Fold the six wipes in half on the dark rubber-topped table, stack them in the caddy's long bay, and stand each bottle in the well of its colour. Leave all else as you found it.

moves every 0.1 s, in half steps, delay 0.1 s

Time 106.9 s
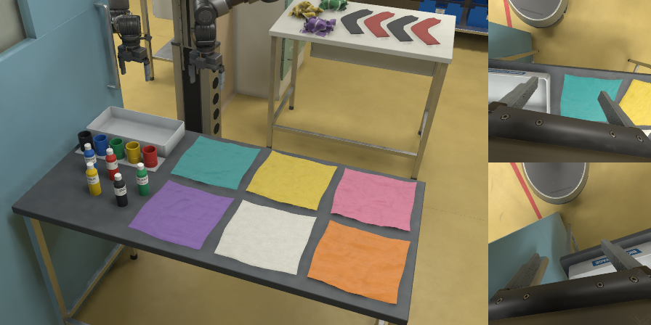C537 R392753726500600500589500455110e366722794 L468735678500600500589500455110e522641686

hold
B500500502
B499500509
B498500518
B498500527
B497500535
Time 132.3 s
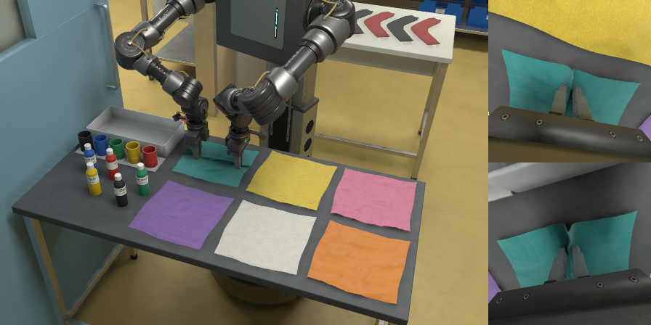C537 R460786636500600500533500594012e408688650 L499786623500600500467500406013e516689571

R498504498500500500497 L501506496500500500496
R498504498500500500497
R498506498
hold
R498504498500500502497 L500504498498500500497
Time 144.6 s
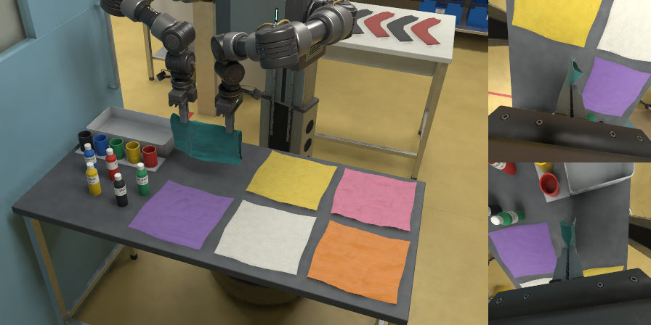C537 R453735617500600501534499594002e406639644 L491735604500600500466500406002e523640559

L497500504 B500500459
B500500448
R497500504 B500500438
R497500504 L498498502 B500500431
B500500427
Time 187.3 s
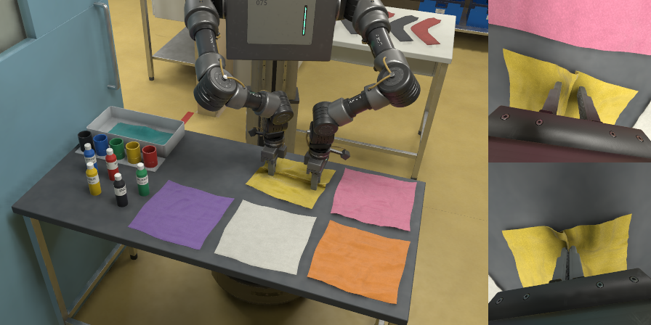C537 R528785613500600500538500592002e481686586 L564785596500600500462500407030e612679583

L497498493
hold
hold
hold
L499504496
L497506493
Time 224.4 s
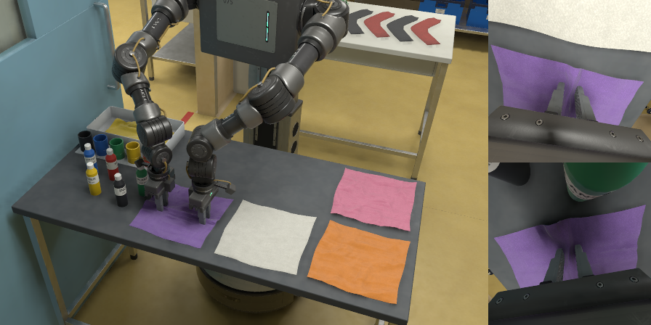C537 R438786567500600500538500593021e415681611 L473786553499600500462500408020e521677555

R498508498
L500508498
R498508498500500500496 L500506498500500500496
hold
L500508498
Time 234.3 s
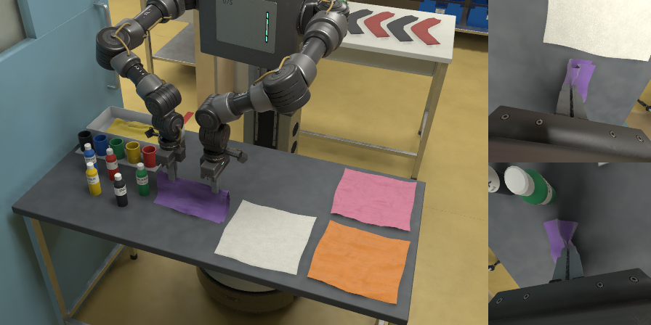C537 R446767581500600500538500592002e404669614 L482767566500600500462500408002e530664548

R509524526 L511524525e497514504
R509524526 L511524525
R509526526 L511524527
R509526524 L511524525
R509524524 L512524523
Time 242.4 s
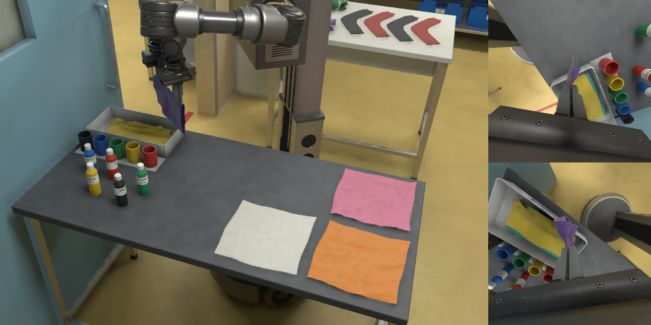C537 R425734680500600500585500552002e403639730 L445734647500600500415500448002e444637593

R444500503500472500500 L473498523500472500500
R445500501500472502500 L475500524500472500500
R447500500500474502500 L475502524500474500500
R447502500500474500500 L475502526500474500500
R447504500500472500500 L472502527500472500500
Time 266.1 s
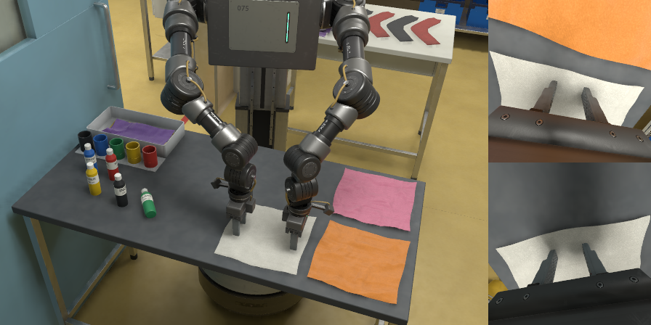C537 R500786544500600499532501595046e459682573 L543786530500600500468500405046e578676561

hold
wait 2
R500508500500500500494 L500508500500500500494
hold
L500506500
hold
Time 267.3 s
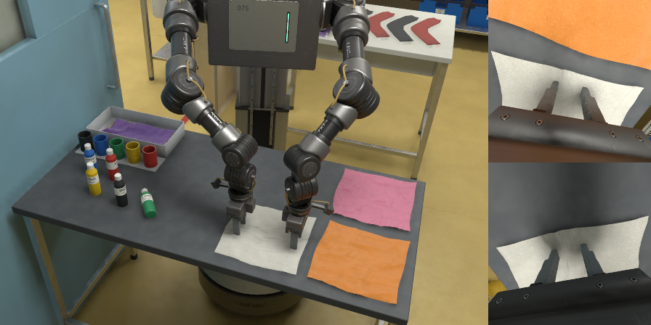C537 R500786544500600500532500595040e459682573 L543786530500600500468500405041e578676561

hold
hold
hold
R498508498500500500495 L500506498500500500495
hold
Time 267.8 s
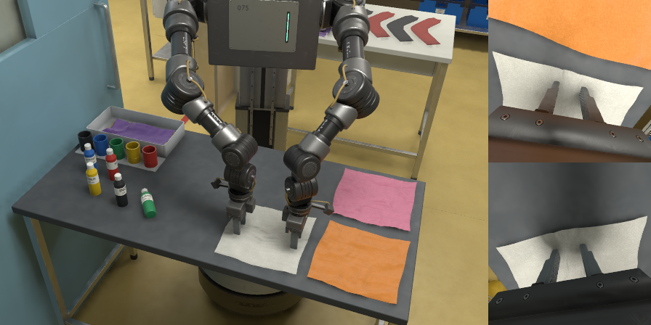C537 R500786544500600500532500595033e459682573 L543786530500600500468500405033e578676561

L500508498
R498506500
R498506500500500500496 L500508500500500500496
R498508498
hold
hold
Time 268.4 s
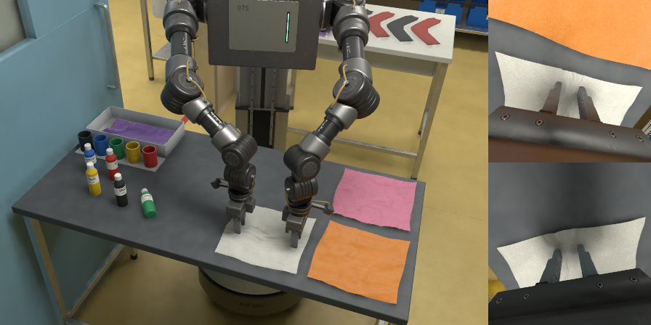C537 R500786544500600500532500595029e459682573 L543786530500600500468500405030e578676561

R498508498500500500495 L498506498502500500495
L498508498
hold
hold
hold
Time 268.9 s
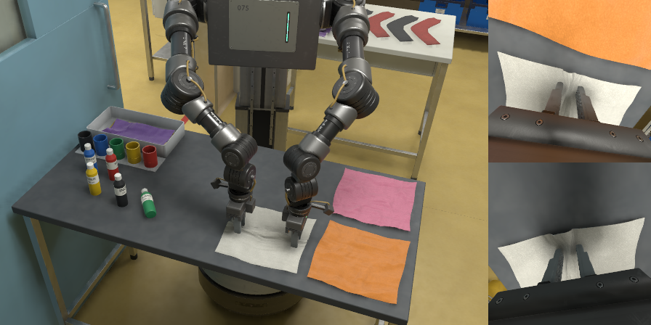C537 R500786544500600500531500595025e459682573 L543786530500600500468500405025e578676561

hold
R500506500500500500494 L500508498500500500495
hold
R500508498
R498508498 L500506498
L500506500
R500502498 L500502498
hold
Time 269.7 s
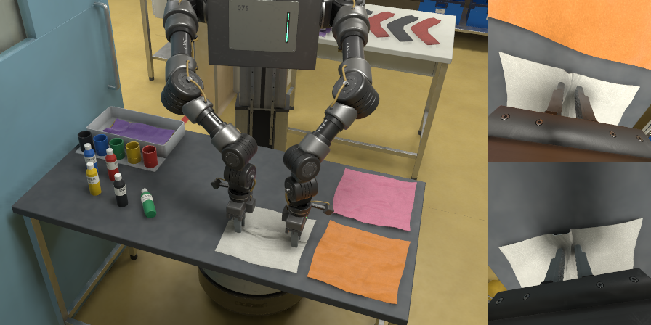C537 R500786544500600500531500595019e459682573 L543786530500600500468500405020e578676561

hold
R500502498500500500503
hold
hold
R500504500500500500497
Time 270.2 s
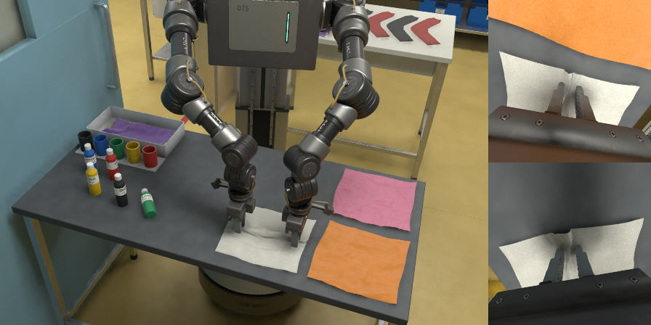C537 R500786544500600500531500595022e459682573 L543786530500600500468500405020e578676561

L500506498
R500506500
hold
hold
R500508500 L500508498
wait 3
L500506498
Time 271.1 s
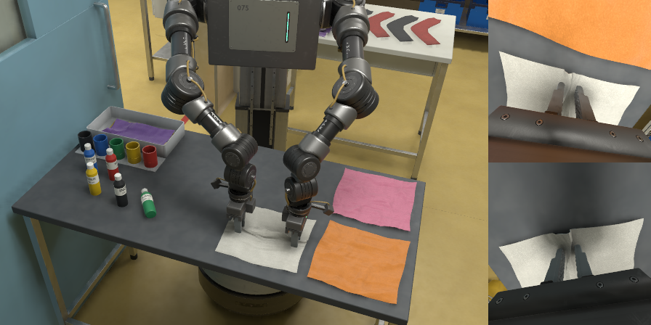C537 R501786544500600500531500595019e459682573 L543786530500600500468500405020e578676561

hold
L500508498
hold
hold
hold
L500506498
hold
L500508498
hold
R500506500
hold
R500508500 L500506498
hold
hold
L500508498
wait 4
L500506498
hold
L500508498
hold
hold
hold
L500506498
hold
L500508498
hold
hold
hold
L500506498
hold
L500508498
hold
hold
hold
L500506498
hold
L500508498
hold
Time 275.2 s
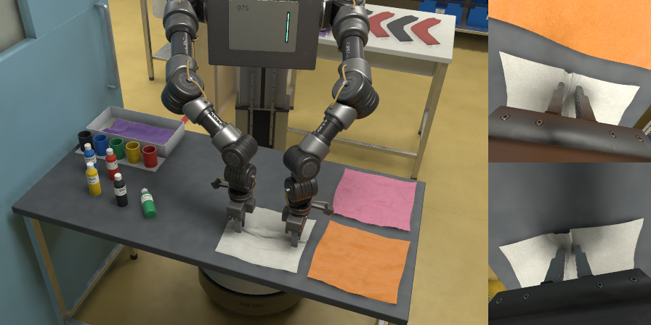C537 R501786544500600500531500595019e459682573 L543786530500600500468500405020e578676561

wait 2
R500508500500500500495 L500506498500500500492
hold
R500508500500500500493 L500508498
hold
R498506498500500500497 L500508500500500500497
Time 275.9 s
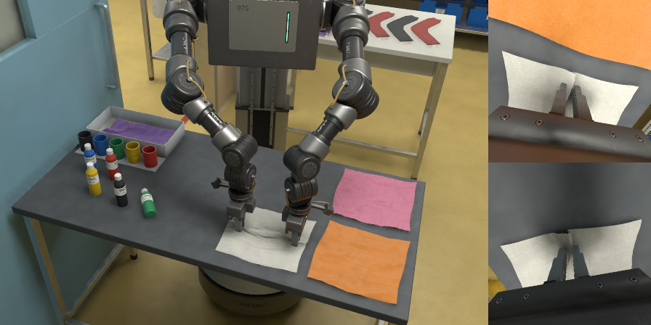C537 R501786544500600500531500595013e459682573 L543786530500600500468500405012e578676561

R498508498502500500496 L500508500500500500497
hold
R498508498500500500500
R498508498500500500492 L500508500502500500495
L500508500502500500495
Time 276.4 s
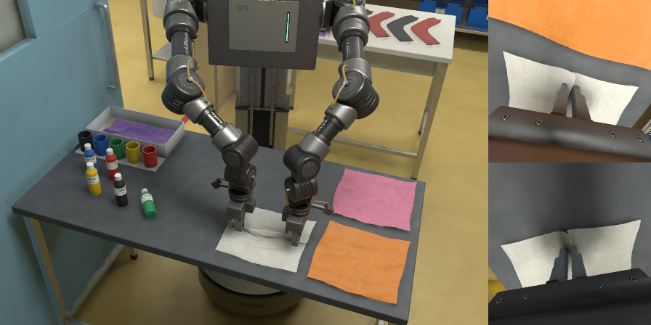C537 R501786544500600500531500595002e459682573 L543786530500600500468500405002e578676561

L501508496500500500500
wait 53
R498502498 L499502496
R498498498 L499496496
R498488498 L501488496
R500478500 L500478498
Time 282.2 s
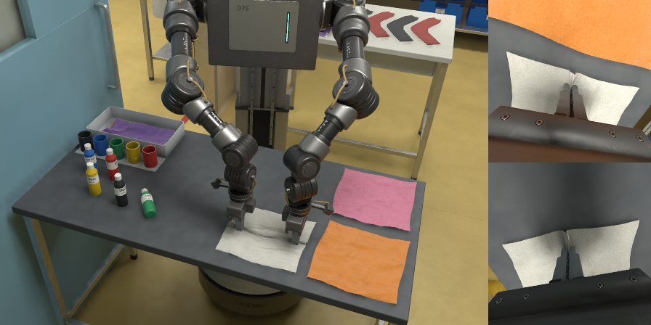C537 R500786544500600500531500595002e459682573 L543785530500600500468500405002e578676561

R500468502 L500470500
R500464502 L500466502
R500464500 L500464500
R500464500 L500462498
R500464498 L500464498
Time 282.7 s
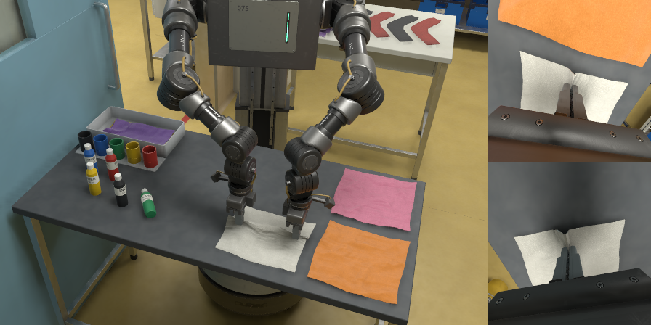C537 R500778544500600500531500595002e456677571 L543778530500600500469500405002e581671560

R500464500 L500464498
R498464500 L500466500
R498464498 L498464498
R498466498 L498466498
R499468496 L499466496
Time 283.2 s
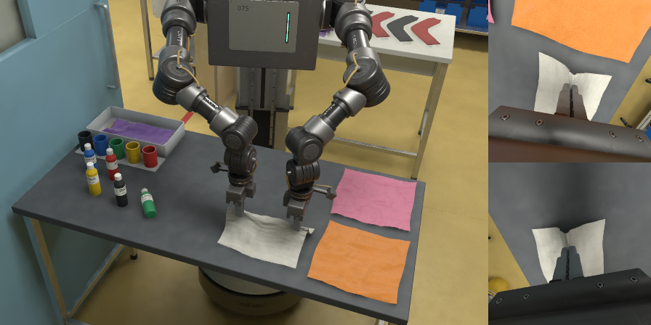C537 R500769543500600500531500595002e454672570 L543769529500600500469500405002e583664559

R497466493 L499466496
R499464496 L499464496
R499460496e495468495 L498460498e500466500
R498460500e493466496 L498458498
R501468506 L501468506
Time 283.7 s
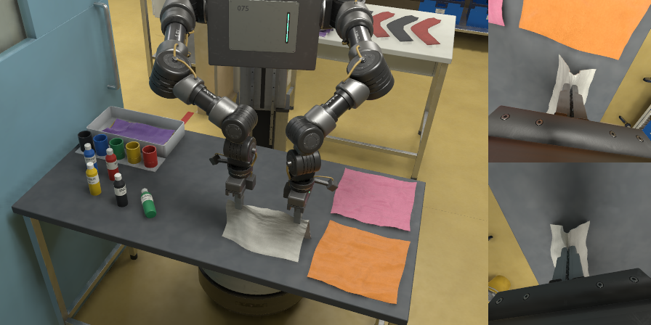C537 R500761542500600500531500595002e452665569 L543761528500600500468500405002e584658558

R505480515 L505482515
R509498524 L509498524
R510510531 L511510529
R510518533 L510518533
R510518531 L510518531
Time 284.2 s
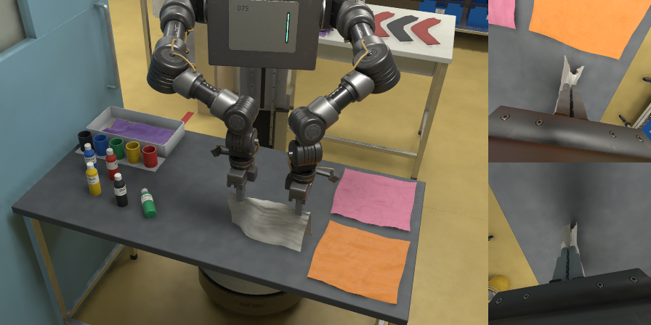C537 R502757547500600500531500595002e451664569 L544757533500600500468500405002e589655558

R510520531 L510518531
R510520531 L511520529
R509520528 L511522529
R509522528 L509522528
R509524528 L509522528
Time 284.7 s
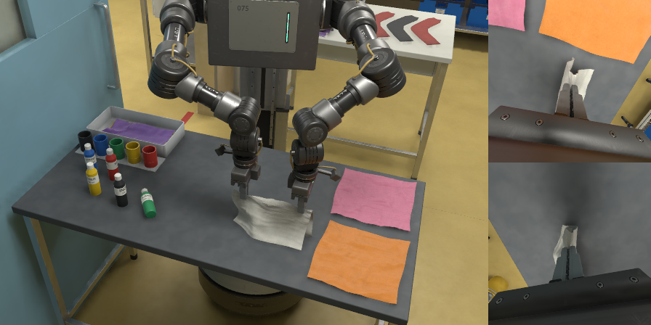C537 R504762554500600500531500595002e451667569 L546762539500600500468500405002e593658559

R509522528 L509524528
R509522526 L509524526
R509524526 L509524526
R509524526 L509524526
R509524526 L509524526
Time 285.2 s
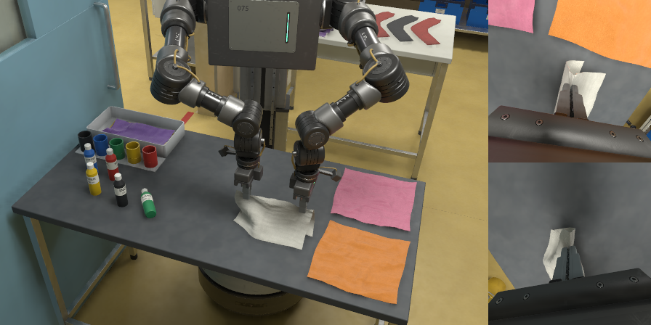C537 R506768561500600500531500595002e453673570 L549768547500600500468500405002e596663560

R509524526 L507524524e507514504
R507524526 L507524526e507514504
R507526526 L509526526e507516504
R507526524 L509526526e509518504
R507526524 L508526522e507518504
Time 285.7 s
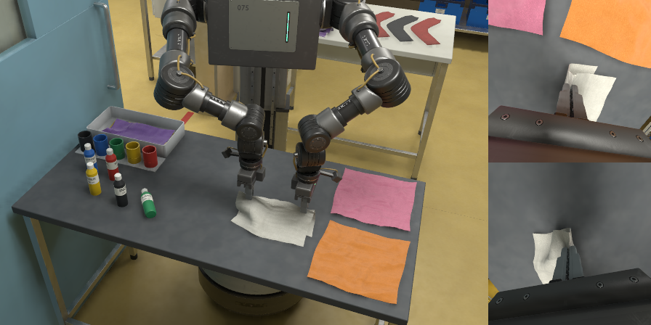C537 R508774567500600500531500595002e454678572 L551774552500600500468500405002e598666560

R507526524 L508526522e507518504
R508528522 L508528522
R506528522e511516506 L506526522
R504526519 L506524520
R505520515498500500500 L505522515500500502500
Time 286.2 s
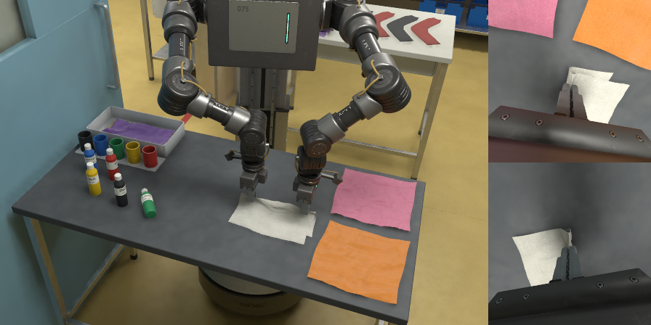C537 R510781572500600500531500595002e456683573 L552781558500600500469500405002e599671561

R504516511 L504518511
R502512509 L502512509
hold
hold
hold
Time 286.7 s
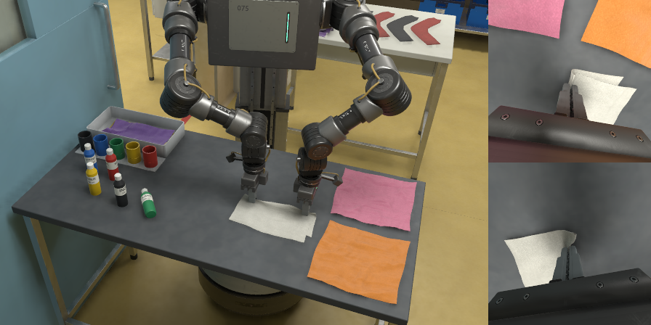C537 R511784575500600499531501595002e458685574 L553784560499600500468499405002e600674562

hold
R500494498 L502498500
R497486495500498500500 L500488500500498498500
R493472493500496500500 L498474500500494498500
R488462489502494500500 L492462498500494500500
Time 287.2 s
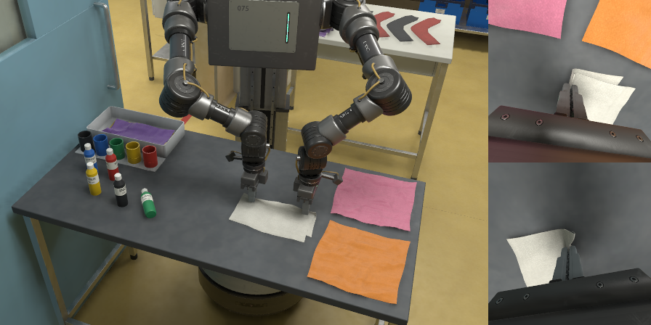C537 R510782574500600499530501595002e457685574 L553782561500600500469500405002e600673562

R486450489502492500500 L490452500500492500500
R484446489500492500500 L489446502500492500500
R484444491500490500500 L487444504500492500500
R483444495500490500500 L487444506500492498500e493458493
R482444496500490500500e480450490 L484444509502490498500e491458492
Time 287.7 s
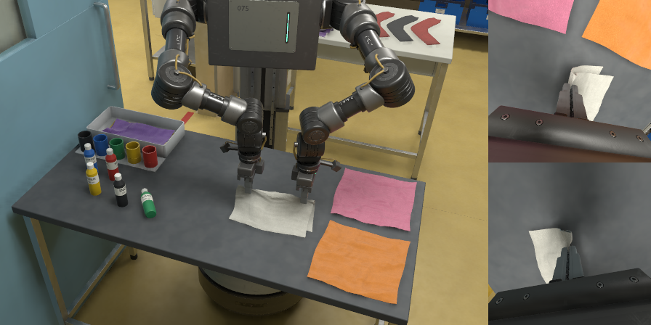C537 R507770572500600500524500597002e452676571 L550770561500600500476499403002e600666561

R480446498500492500500e484440489 L484446511502490500500e489460496
R479446502502492500500e484434491 L483446515500492500500
R479446504502492500500e483436493 L482446519500492500500
R478448506502492500500e480450496 L482448521500492500500
R476448507500490500500 L479448522500490498500
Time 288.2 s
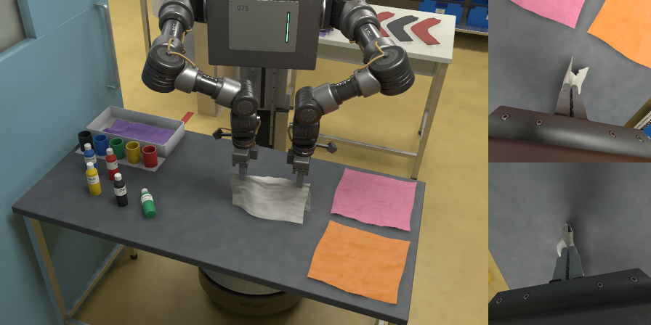C537 R501755572500600500516500599002e447660569 L546755565500600500484500401002e597654559

R476448509500490500500 L479448524500490498500
R475450513500490500500e480446500 L476450526500492500500e488480500
R475450513502492502500e485436503 L476452526500492500500e478466498
R475450515502492502500e483440505 L478452528502492500500
R475452515500492500500e474450507 L478452530502490498500
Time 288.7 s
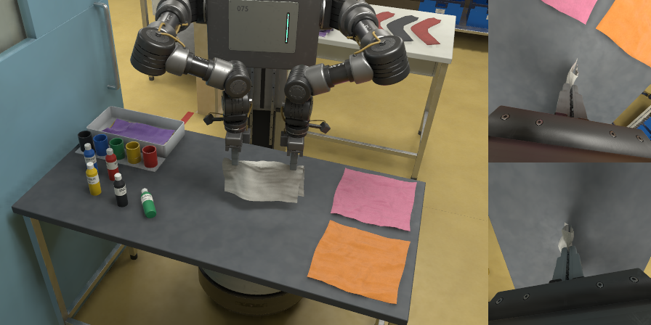C537 R496744574500600500509500600002e442649569 L541744570500600500491500400002e594648559

R474454517500490500500 L475454532502490498500
R475458513500492500500 L476458528500492500500
R479464514502492500500 L479464524500494500500
R486472511 L486472520500496500500
R490480508500496502500 L491480515500496500500
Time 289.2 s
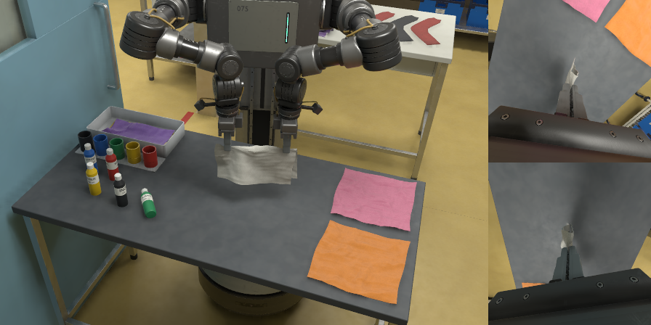C537 R490733578500600500502500600002e436639571 L535734577500600500498500400002e587639559

R493488503 L495490507
L498496502
hold
hold
hold
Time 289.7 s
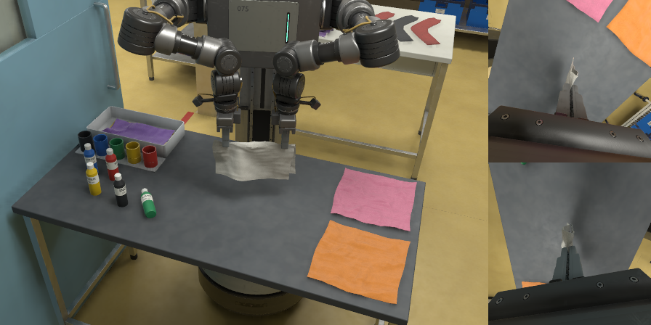C537 R489731579500600500501500600002e435637571 L534732578500600500499500400002e586637559

B500500497
B499500490
B498500481
B497500472
B496500464
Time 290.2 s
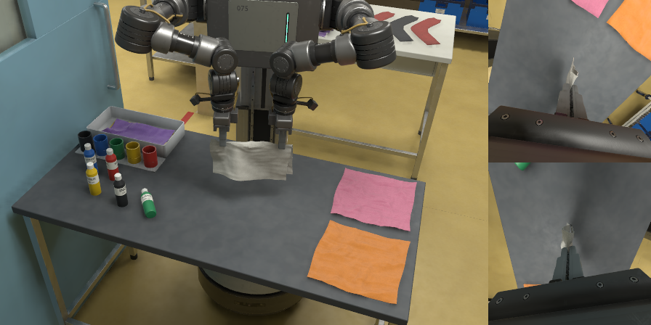C537 R486731580500600500505500600002e432637574 L531732578500600500495500400002e583637558

L496500501 B495500457
R498500502 B494500449
B493500443
L500498502 B493500437
B492500432
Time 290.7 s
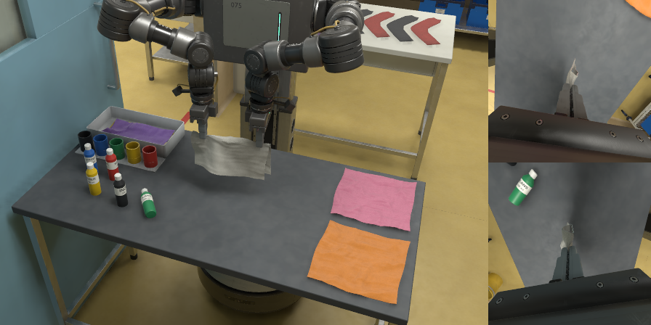C537 R467731593500600500525500597002e413637599 L511732581500600500475500403002e556637551

B491501427
R500500502 B491501422
B491501420
L500500502 B491501418
R500500502 B490501417
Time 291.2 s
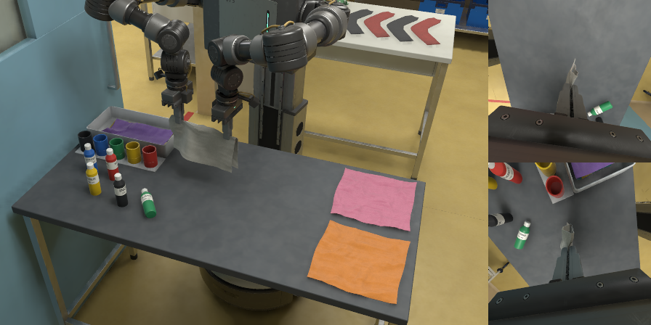C537 R446732616500600500552500585002e396637637 L485732593500600500448500415002e520637550

B490501416
B490501417
B491501418
B491501421
B491501424
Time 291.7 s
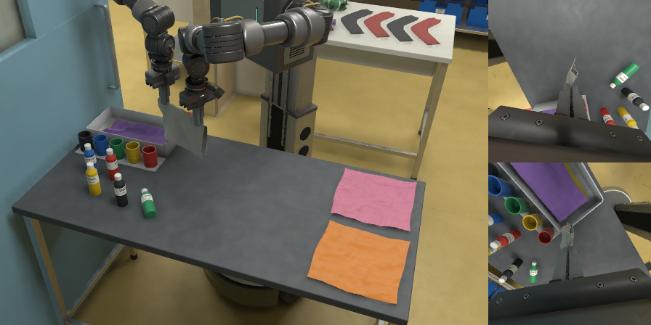C537 R434732643500600500574500568002e391637673 L464732610500600500426500432002e489637558

B492501429
B493501434
B493501439
B494501445
B494501451
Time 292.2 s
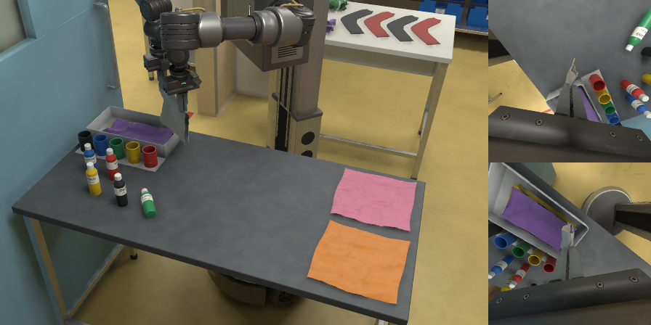C537 R429732670500600500588500547002e396637711 L450732630500600500412500453002e460637574

R500498498 B495500458
B496500467
B498500475
L501500496 B498500482
R501500496 L501500496 B499500491
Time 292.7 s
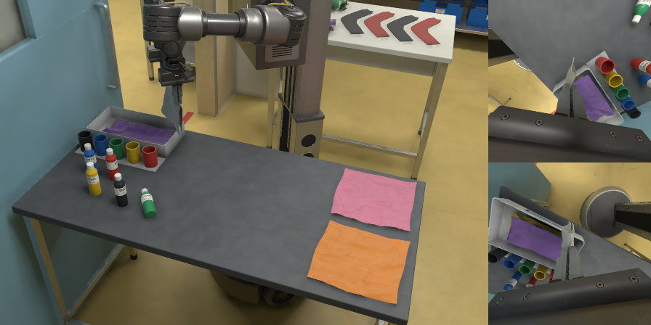C537 R430731684500600500594500535002e403637731 L445732642500600500406500465002e447637586

hold
R500500498
L500500498
hold
hold
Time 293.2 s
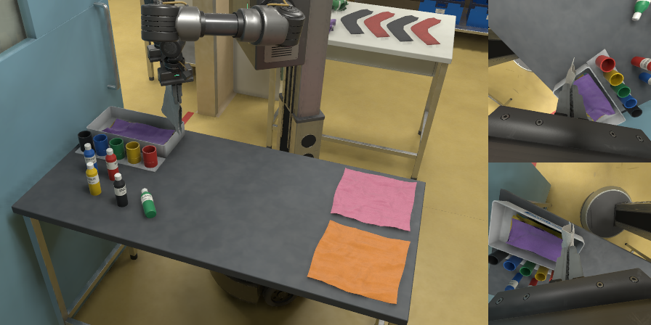C537 R430731684500600500594500534002e404637732 L445732642500600500406500466002e445637587

hold
hold
R490500500500494500500 L497500504500494500500
R477500502500488500500 L495500507500488500500
R459498502500480500500 L489498514500480500500
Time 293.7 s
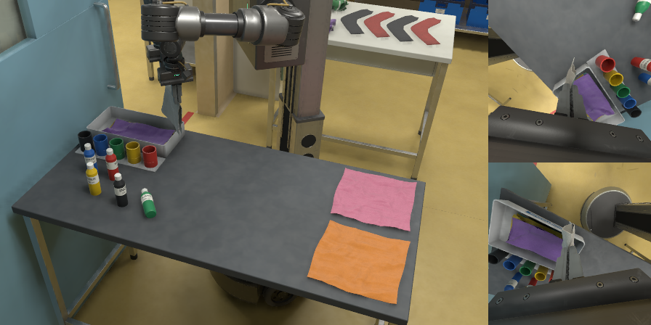C537 R429731684500600500593500537002e404637733 L445732642500600500407500464002e445637587

R445498501500474500500 L484498521500472500500
R436498502500470500500 L481498525500468500500
R437500500500468500500 L480500527500468500500
R437500498500468502500 L481500525500468500500e492488531
R440500496500466502500 L480500527500468500500e493476537
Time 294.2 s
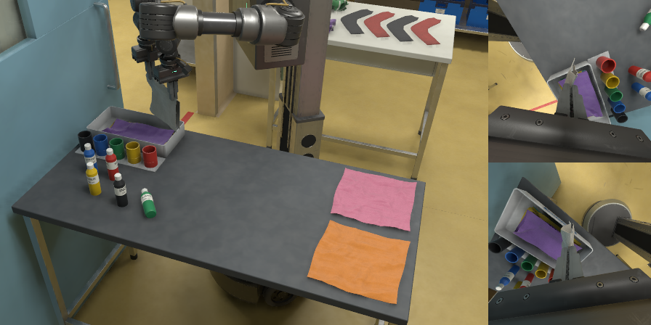C537 R415731684501600500582499557002e403637738 L441732648501600500418501442002e444638592

R440500496500466502500 L478500528500468502500e493482537
R442502495500466500500 L480502531500468500500e491498533
R442502493500468500500 L478502530500466500500
R444504493500468500500 L475502532500468500500
R445506491500468502500 L473504531500468500500
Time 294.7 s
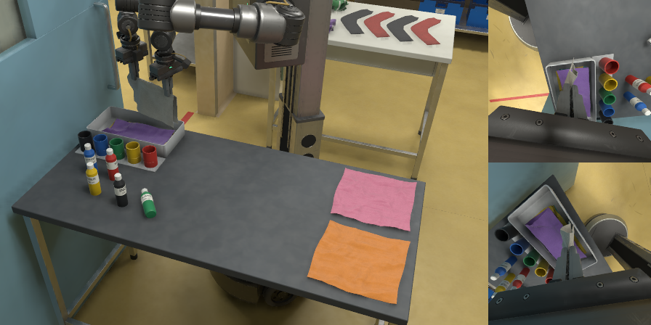C537 R400732683500600500563499578002e403636738 L435732655500600500438500422002e441636600

R447506489500466502500 L473504533500468500500
R447506489500466502500 L473506535500466502500
R451504490500468500500 L473506533500468502500
R459504492500476500500 L478504526500476500500
R473502493500482500500 L484502519500482500500
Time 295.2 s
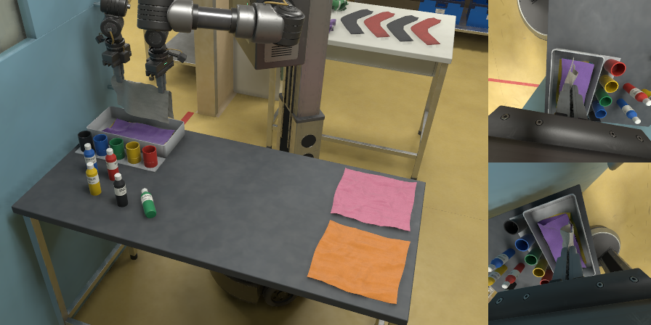C537 R386733680500600500538500593002e404637732 L428733664500600500463500407002e439639610

R487502495 L492502511
R496500499500496502500
Re502492500
hold
hold
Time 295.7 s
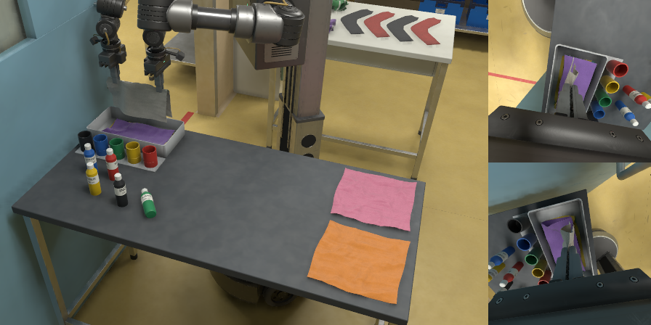C537 R384734680500600500533500594002e404636731 L427734665500600500467500406002e439640611

hold
hold
R502502502 L502502502
R503506507 L503504507
R504508511 L504508511
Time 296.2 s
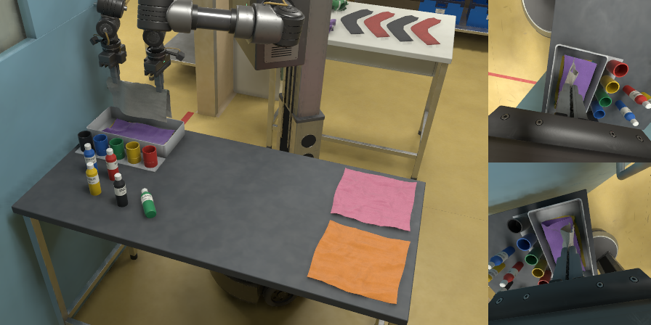C537 R385734680500600500534500594002e404636731 L427734665500600500466500406002e439640611

R504512513 L506512513
R505516515 L507516516
R507518518 L507518518
R506520520 L507522518
R508524520 L506524520
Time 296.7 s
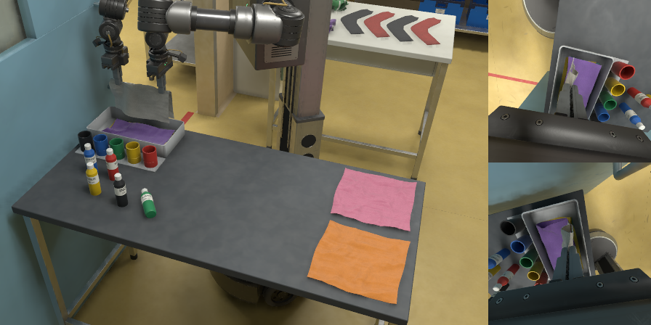C537 R386738684500600500534500594002e403638735 L428738669500600500466500406002e438644615

R509528518 L508528520e496514518
R507530516 L507530518
R505532515 L506532513
R504534513 L504534511
R502534502 L502532502
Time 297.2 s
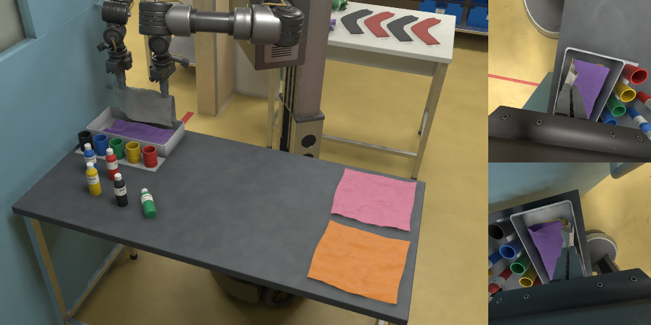C537 R387745688500600500534500594002e402642738 L430745673500600500466500406002e437648619

R498530491 L498530491
R494526480 L494526480
R491524476 L493524474
R491522474 L493522474502498500500
R493524474 L493524476
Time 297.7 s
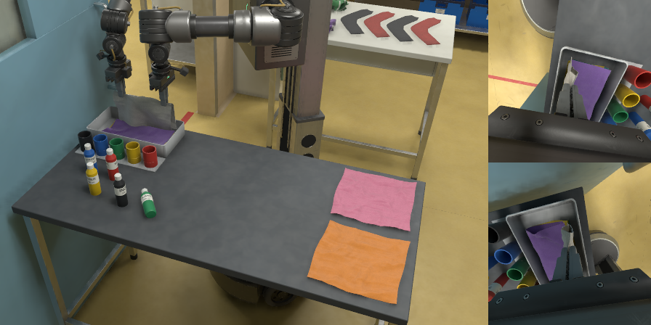C537 R386752685500600500533500594002e402648734 L428752670500600500467500406002e437653618

R493526476 L493526476
R492526478 L492526478
R492526478498500500500 L492526478
R492526478 L492526478
R492526478 L493526476
